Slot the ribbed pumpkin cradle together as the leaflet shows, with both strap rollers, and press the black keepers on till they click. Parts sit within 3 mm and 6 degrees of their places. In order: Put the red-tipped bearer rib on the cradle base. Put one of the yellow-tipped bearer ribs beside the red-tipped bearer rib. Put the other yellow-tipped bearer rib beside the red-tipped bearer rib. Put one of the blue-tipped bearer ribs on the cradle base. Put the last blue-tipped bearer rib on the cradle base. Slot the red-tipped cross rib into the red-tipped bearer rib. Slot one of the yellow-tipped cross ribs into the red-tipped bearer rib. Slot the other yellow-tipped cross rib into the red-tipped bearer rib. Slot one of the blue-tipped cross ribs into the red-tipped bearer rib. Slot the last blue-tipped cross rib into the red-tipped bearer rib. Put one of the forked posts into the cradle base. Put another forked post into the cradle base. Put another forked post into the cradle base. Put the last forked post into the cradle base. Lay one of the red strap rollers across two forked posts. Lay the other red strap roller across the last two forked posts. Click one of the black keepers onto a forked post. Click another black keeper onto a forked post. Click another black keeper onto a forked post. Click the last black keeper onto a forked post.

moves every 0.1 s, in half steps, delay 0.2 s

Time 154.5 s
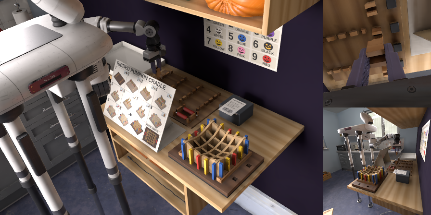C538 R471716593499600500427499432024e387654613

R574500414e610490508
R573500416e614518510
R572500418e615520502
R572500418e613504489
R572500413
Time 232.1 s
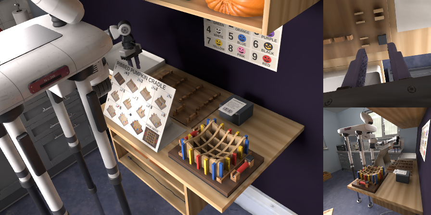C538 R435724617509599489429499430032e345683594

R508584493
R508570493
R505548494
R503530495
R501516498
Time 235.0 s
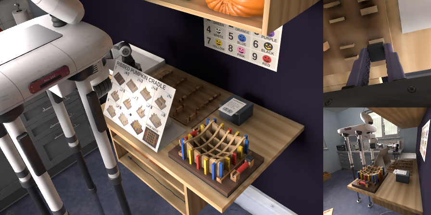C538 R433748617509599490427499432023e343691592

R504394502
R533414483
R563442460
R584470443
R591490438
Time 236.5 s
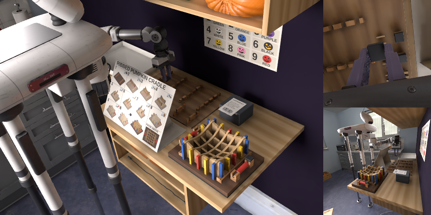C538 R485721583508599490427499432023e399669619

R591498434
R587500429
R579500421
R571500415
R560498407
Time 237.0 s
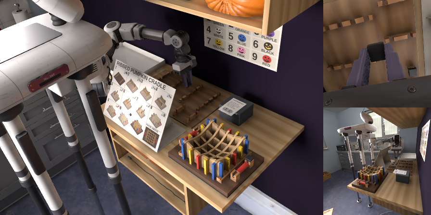C538 R507721567508599490427499432023e424666618

R551498402
R540500397
R531500393
R525500392
R521500390
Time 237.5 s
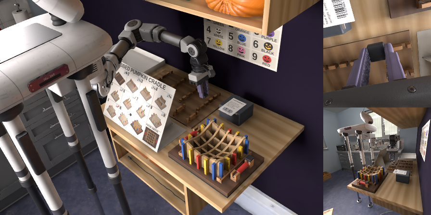C538 R524721539509599491427500432023e455662605

R519500389
R518500388
R518500388
R519498389
R519498391
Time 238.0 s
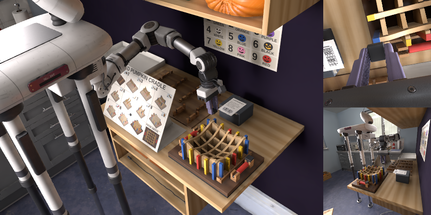C538 R529721510509599491427500432023e475660587

R519500391
R519500389
R518500388
R518500388
R519502391
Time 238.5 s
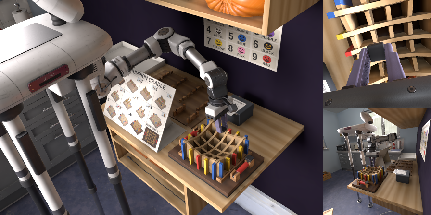C538 R535720480509599491427500432023e490659563

R520510396
R519524407
R513542437
R509554469
R507548490
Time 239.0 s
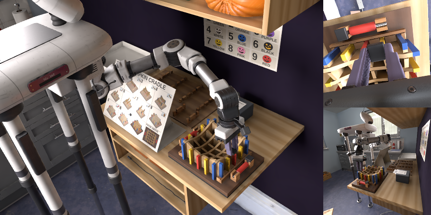C538 R540724453509599491427501432023e496664539

R504534497
R503518499
hold
hold
hold
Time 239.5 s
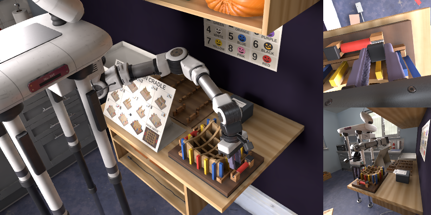C538 R541733450510599491427501432023e497668537

R499518502
R502536501
R502542501
R500538500
R498530499
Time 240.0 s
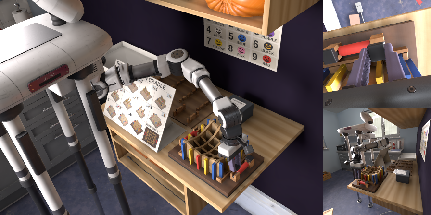C538 R541739451510599491427501432023e498671537

R500524500
R500520500
R500524500
hold
hold
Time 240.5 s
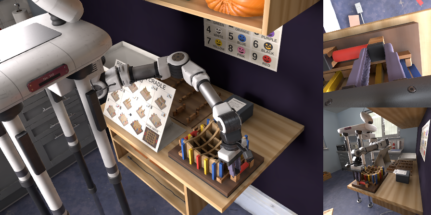C538 R541743451510599490427501432023e498673537

R502514501
R502506501
R502498501
R500490500
R500488500
hold
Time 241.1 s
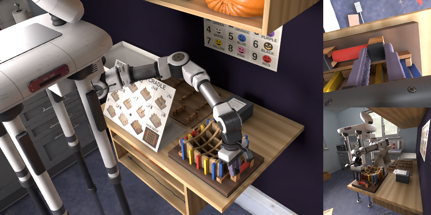C538 R541743451509599491427500432023e498673537

hold
hold
R500508500
R500514500
hold
hold
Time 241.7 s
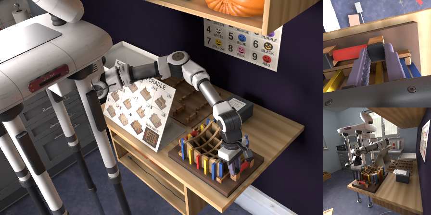C538 R541742451510599491427501432023e498672537

R500504500500500500515
hold
hold
hold
hold
hold
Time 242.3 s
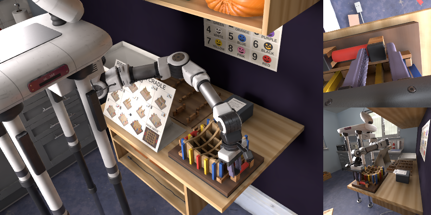C538 R541744451510599491427501432038e498673537

R500496500
R499480502
R497458505
R494430508
R490412515
R483414538498492504500
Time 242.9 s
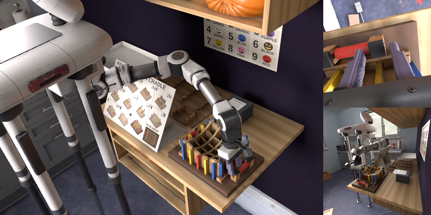C538 R541738451510599491427501432038e497668539

R479432565499484506500
R476462589498478508500
R475488599498474508500
R476500606497472510500
R475500608497472510500
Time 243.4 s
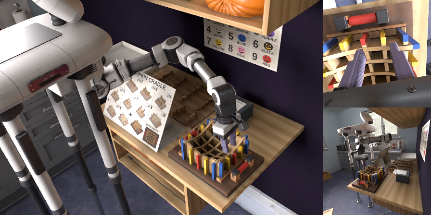C538 R535721467507599490436497423038e492659556

R473500607497470510500
R473502607498470508500
R475502608498472508500
R473500607499472511500
R474500606499472511500
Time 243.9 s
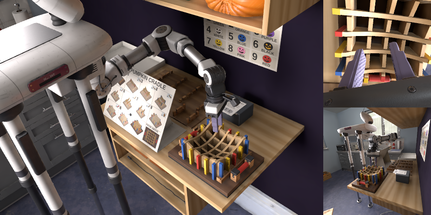C538 R528721495503599489459491409038e479658581

R473500605499472511500
R468502605500470509500
R464502605500470509500
R458500602500472509500
R452500597499472511500
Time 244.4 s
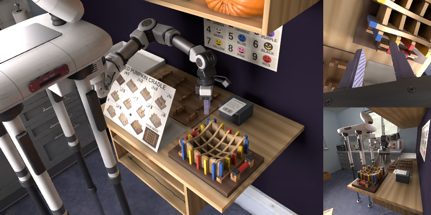C538 R520721523498599488486487402038e460657600

R447500594501472512500
R440500593502472510500
R436500589502472510500
R433500585502470510500
R431500584502472510500
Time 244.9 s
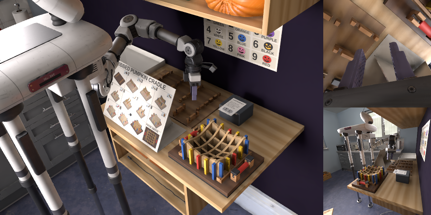C538 R508721546493599486511487401038e442656610

R429500585502472510500e402498518
R428500582502472510500e404502513
R428500582504472511500
R428500582504472511500
R430500583504472511500
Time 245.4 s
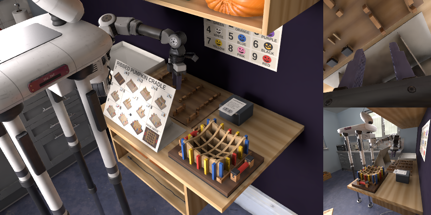C538 R487721571488598485540491409038e410655616

R429500585504472511500
R430504583504472511500
R431522571502476510500
R438546552503480508500
R456574525502488505500
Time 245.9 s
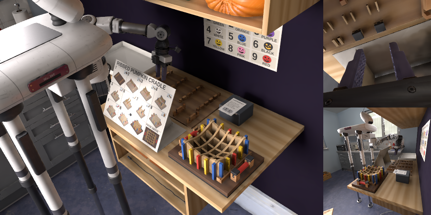C538 R470721591484597484561497421038e391653614

R473588500
R484582488502500501500
R488566488
R491548491
R494532495
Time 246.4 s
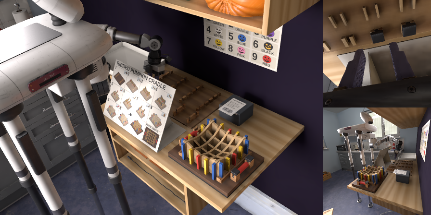C538 R459739596481597483568500427038e383660614

hold
R501504498
hold
R500500500
hold
